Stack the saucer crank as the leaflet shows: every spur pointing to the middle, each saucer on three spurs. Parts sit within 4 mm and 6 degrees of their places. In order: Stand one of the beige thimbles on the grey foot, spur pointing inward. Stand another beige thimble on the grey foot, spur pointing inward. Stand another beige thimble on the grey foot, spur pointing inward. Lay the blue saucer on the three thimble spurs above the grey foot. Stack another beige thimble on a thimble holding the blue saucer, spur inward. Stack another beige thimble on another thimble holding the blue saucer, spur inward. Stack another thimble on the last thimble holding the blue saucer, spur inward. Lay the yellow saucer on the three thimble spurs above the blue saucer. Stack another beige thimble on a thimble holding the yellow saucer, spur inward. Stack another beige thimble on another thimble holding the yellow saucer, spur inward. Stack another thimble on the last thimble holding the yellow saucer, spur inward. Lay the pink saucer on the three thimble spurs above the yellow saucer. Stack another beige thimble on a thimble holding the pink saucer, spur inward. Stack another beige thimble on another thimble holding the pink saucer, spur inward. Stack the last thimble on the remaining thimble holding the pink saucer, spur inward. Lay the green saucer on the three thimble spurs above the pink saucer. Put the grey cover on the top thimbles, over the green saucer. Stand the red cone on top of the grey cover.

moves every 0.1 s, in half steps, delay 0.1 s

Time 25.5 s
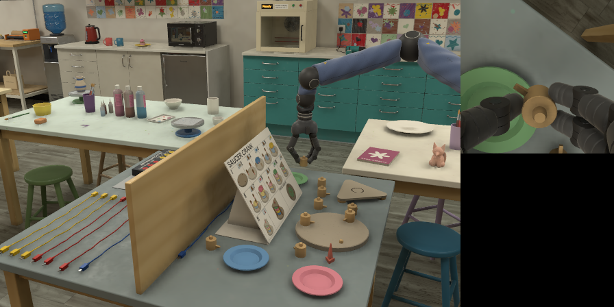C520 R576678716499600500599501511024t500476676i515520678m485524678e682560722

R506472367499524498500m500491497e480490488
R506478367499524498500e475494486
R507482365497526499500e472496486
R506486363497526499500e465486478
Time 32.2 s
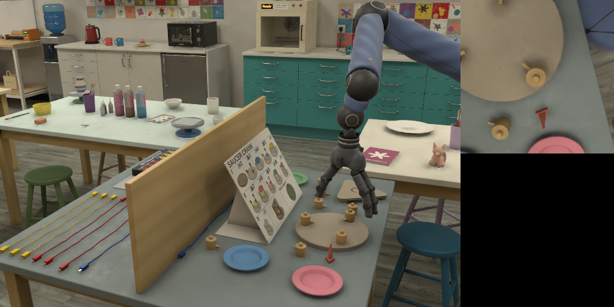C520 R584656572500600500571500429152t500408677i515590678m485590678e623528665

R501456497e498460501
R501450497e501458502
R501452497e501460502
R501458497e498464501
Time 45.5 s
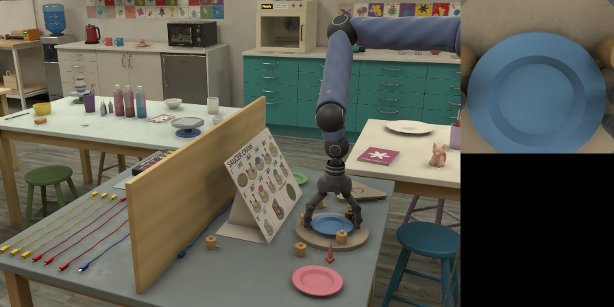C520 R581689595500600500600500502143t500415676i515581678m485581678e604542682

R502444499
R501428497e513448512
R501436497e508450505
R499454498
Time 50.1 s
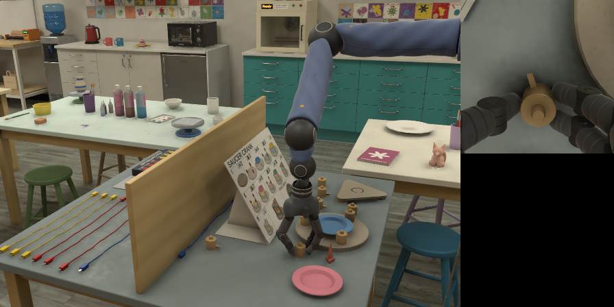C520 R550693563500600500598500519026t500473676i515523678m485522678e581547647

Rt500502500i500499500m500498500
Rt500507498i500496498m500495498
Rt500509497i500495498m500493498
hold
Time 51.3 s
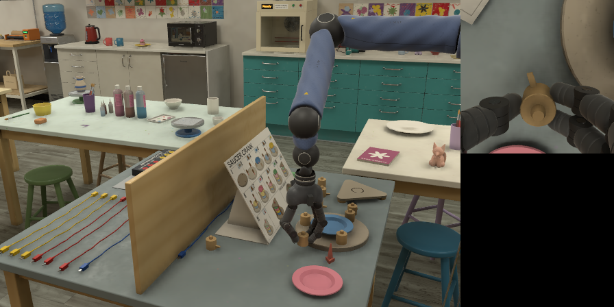C520 R555681567500600500595500533024t500475676i515521678m485521678e585534654

R575462567500430500500e542442563
R582468573501426497500e546448568
R582466573501424497500e549446567
R582470573501426497500i500492498m500491497e553452565
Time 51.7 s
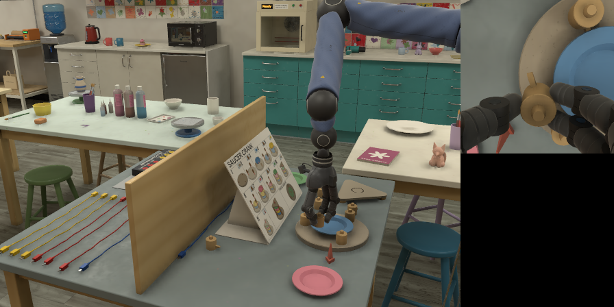C520 R571674582499600500565500576023t500475676i515521677m485520678e594522667

R581468571499426498500e560454567
R581466571499424498500e567454568
R583470571501424497500e570460569
R581472570502428499500
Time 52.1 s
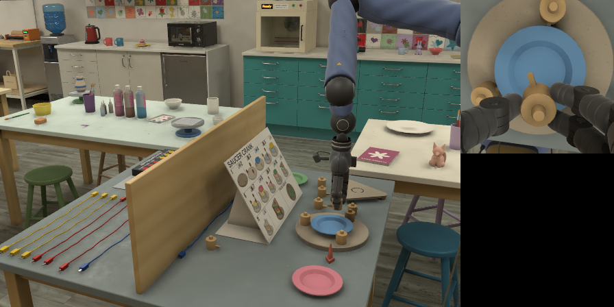C520 R589668598499600500515500599023t500475676i515521678m485520678e608512682

R566482558502438499500e573506577
R552498544501450497500e570550580
R532514528501468497500e553572565
R516522513502484499500e535570546
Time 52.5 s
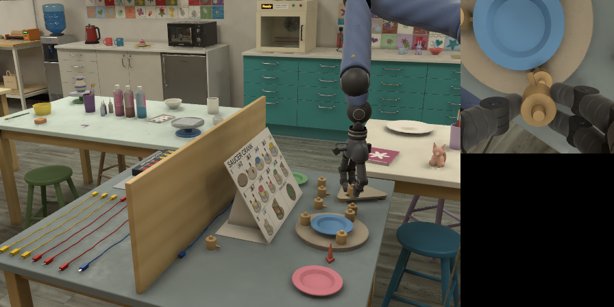C520 R602665610500600500473500596023t500475676i515521678m485520678e622519697

R505516502502494499500e518548525
R501504497e509516512
Re503502503
hold
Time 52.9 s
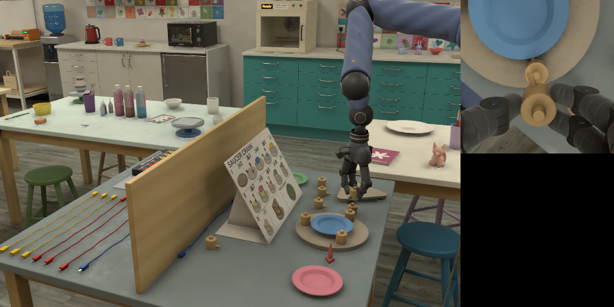C520 R603669611500600500468500595023t500475676i515521678m485520678e623524699

R501500497
R491516493e504536509
R482532488e502564512
R485536489e501560508
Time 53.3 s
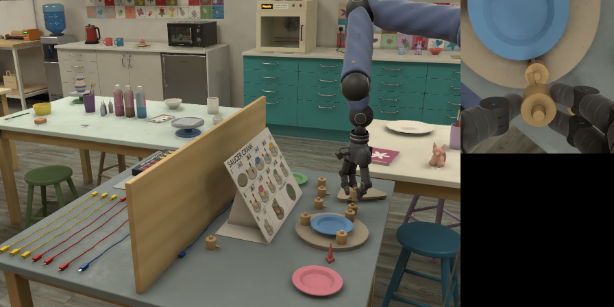C520 R602671610500600500468500595023t500475676i515521678m485520678e623531699

R491532493e499540503
R496524495e498524501
R499520496e503518503
R501516497e507516506
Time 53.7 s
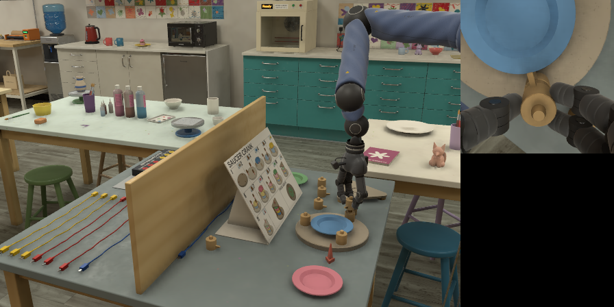C520 R600678610500600501468500595023t500475676i515521678m485520678e621537699

R503512497e509514507
Re507502506
R503502497500500500500
hold
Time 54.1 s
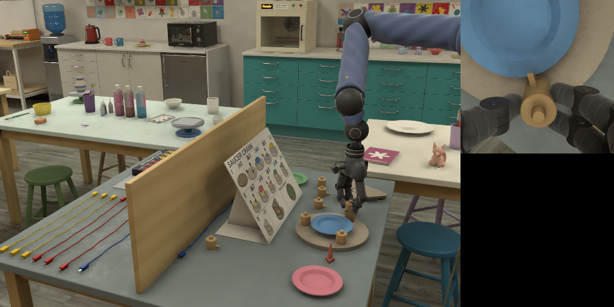C520 R600680610500600500468500595023t500475676i515521678m485520678e621538699

hold
R499496498t500508498i500493498m500493498
Rt500503499i500498499m500498499
R501494497t500499500i500501500m500501500
Rt500498500i500502500m500502500
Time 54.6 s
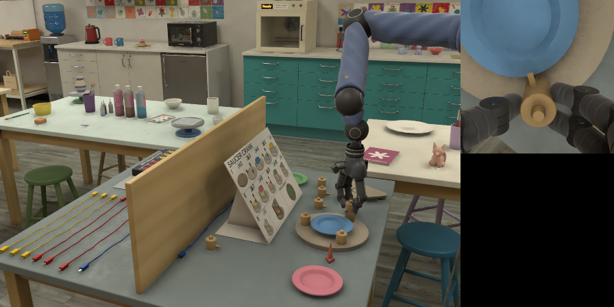C520 R600680610500600500468500595024t500475676i515522678m485521678e621539699

R501494497t500497500i500503500m500503500
R501492497t500496500i500504500m500504500
R501478497t500488500i500513500m500514500
R501458497t500489500i500514500m500514500
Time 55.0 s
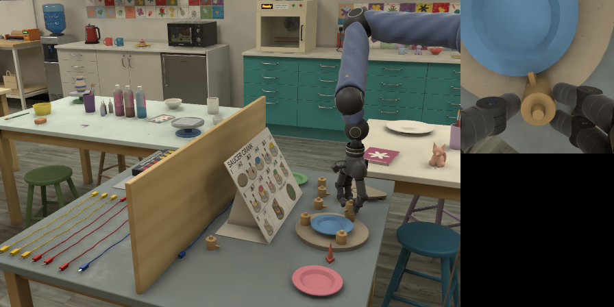C520 R600679609500600500468500595033t500470676i515526678m485525678e622537699

R502432499500508500500m500511500
R502416499500518500500e521434509
R502426499500526500500e520444507
R499450498502528499500
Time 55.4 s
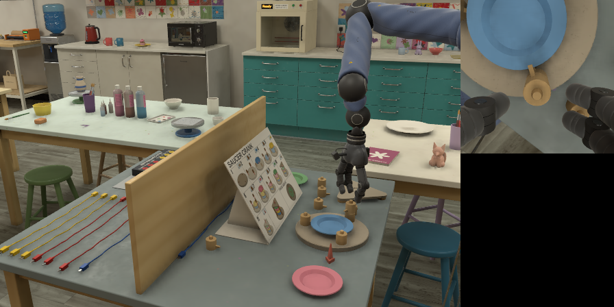C520 R600667610500600500475500597055t500461676i515538678m485538678e624528700

R502478499501520497500
R499492498
hold
R501498497
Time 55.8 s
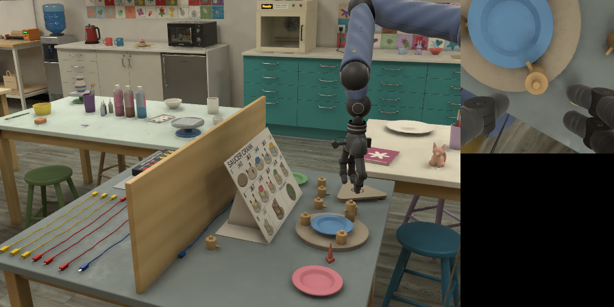C520 R600660610500600500488500599056t500460676i515539678m485538678e625524700

hold
B505495501
B515486503
B525476505
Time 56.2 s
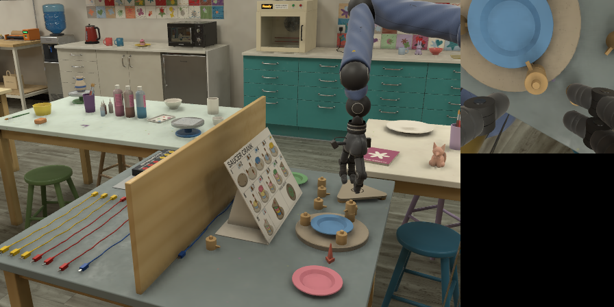C520 R599660611500600501488499599056t500460676i515539678m485538678e623524704

B532468507
B539462508
B543459509
B544458509
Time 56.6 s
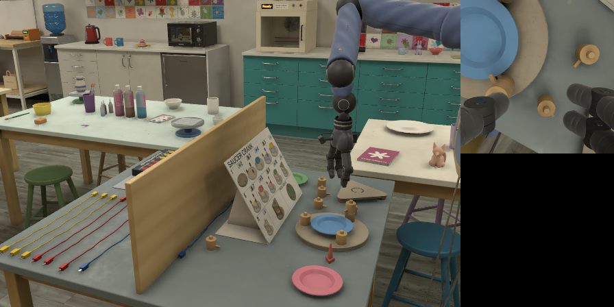C520 R589661629500600500486500599056t500460676i515539678m485538678e611524722

B542458509
B538463508
B531469507
B523478505
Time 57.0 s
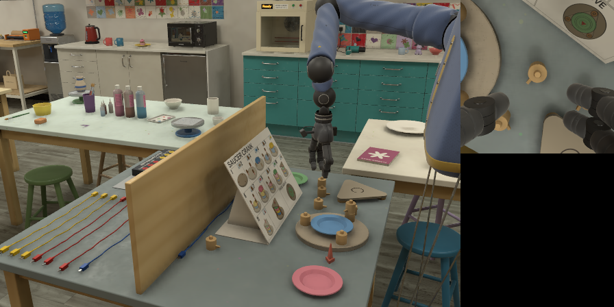C520 R577661648500600500483500599056t500460676i515539678m485538678e597524740

R502496493501500502500 B513488502
hold
hold
hold
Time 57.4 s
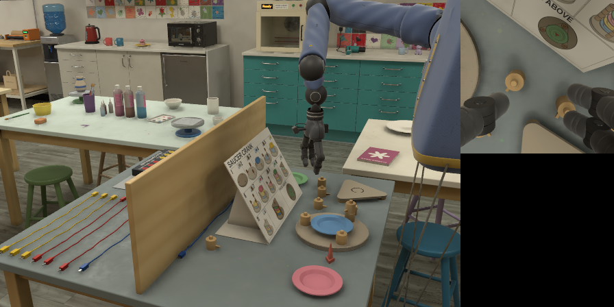C520 R574660652500600500483500599056t500460676i515539678m485538678e594524744

R501500502
hold
hold
hold
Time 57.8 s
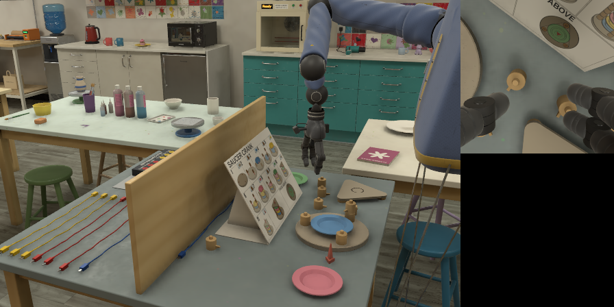C520 R574661652500600500483500599056t500460676i515539678m485538678e595524744

hold
R487480498
R469460502
R445436505
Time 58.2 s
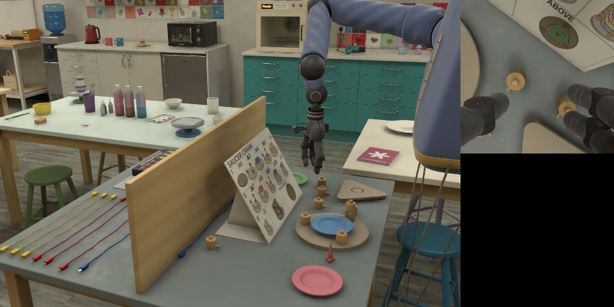C520 R572658652500600500483500599056t500460676i515539678m485538678e595521744

R428418507
R416404506e512430492
R416402506e510428486
R411400506
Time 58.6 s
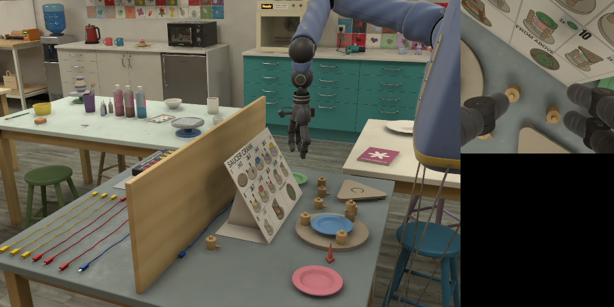C520 R556640654500600500483500599056t500460676i515539678m485538678e597506742

R412402508
R408404509
R406410508
R397416508e483454461
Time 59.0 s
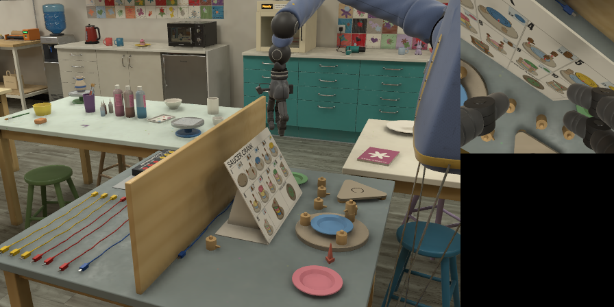C520 R539622656500600500483500598056t500460676i515539678m485538678e597498739

R395424507e476450451
R387434508e471438436
R381448509e461454431
R377468511e452484436
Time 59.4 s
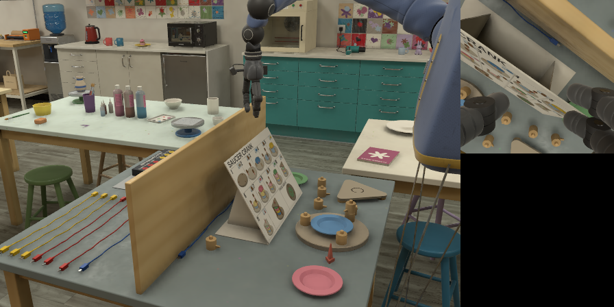C520 R512605659500600499483501598056t500460676i515539678m485538678e590483724

R376488513503504501500
R380516512501512502500
R389542509501522502500
R406572508503534503500
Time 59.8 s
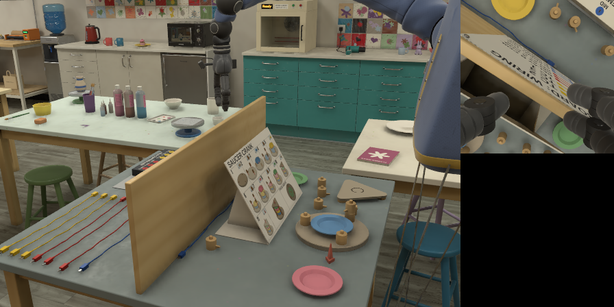C520 R486604662501600499489501599056t500460676i515539678m485538678e577489711

R418594506503546503500
R434610505501554504500
R449620504501558504500
R461624502501560504500
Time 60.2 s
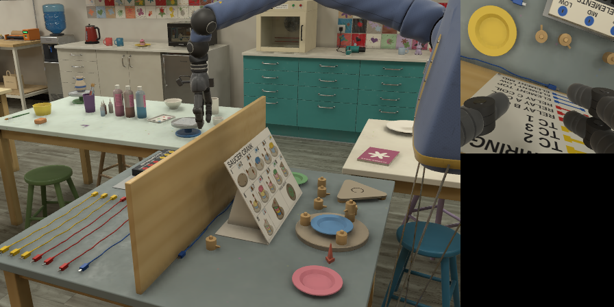C520 R469625665501600500523500597056t500460676i515539678m485538678e565508703

R468628500501562502500
R471628501503562501500
R473630500503560501500
R476624497501556504500
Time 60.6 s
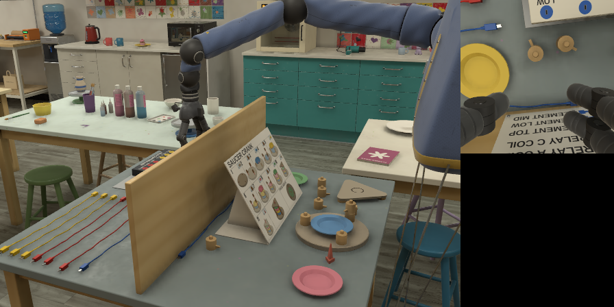C520 R461651665501600500563499578056t500460676i515539678m485538678e558531698

R479616499501552504500
R487592500501538502500
R494564500503524501500
R499532498
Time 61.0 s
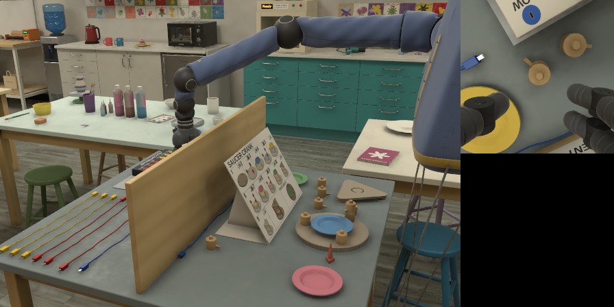C520 R457673666501600499584499554056t500460676i515539678m485538678e555547692

R503510497501504502500
hold
hold
hold
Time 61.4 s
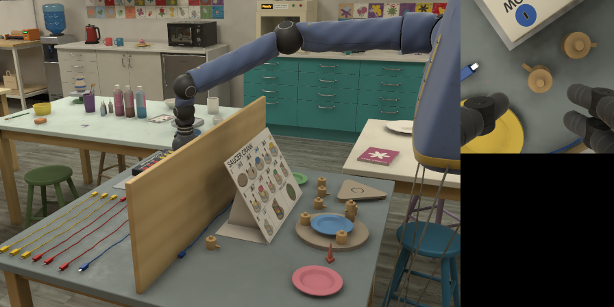C520 R457676666500600500586500551056t500460676i515539678m485538678e555548693

hold
R501496496503516501500
R503496497503536503500
R503494497503562503500
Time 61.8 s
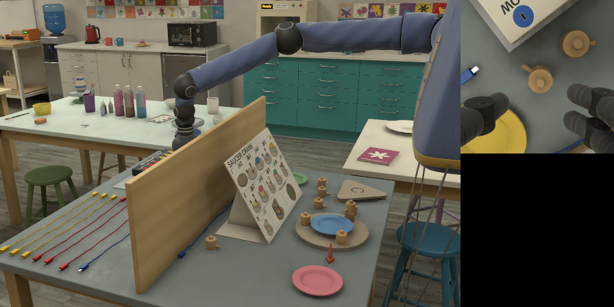C520 R457676666499600501592500540056t500460676i515539678m485538678e555549693

R503494497504582505500
R503494497502594508500
R503494497502598508500e506530506
R503492497501598508500
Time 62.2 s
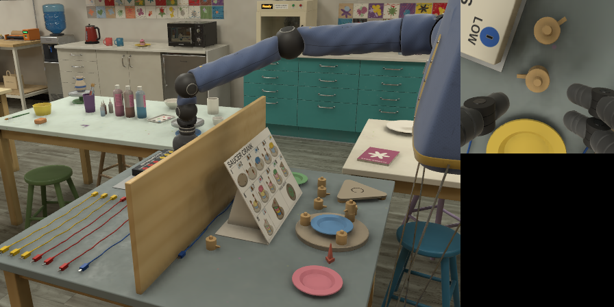C520 R457675666496600504597505475056t500460676i515539678m485538678e557554697

R503494495501598510500
R504492499501598510500
R503492497499598511500
R503494497497598511500e504526499
